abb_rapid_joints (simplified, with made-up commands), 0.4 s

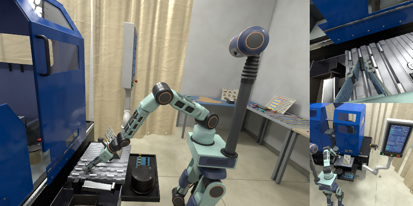R joints -27 59 -20 99 -9 -20 30, 713 109 871, 70 4 -71, 5 -100 -1, 16. Torso joints 428. Base. Camera 375 886 1514, -2 -96 -26, -100 0 9
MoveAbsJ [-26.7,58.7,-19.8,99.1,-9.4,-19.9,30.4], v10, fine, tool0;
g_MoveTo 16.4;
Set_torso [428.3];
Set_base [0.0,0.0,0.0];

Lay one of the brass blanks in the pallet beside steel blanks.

MoveAbsJ [-27.0,58.9,-20.1,99.2,-9.2,-20.6,30.3], v10, fine, tool0;
g_MoveTo 31.8;
Set_base [-0.1,-0.2,0.0];
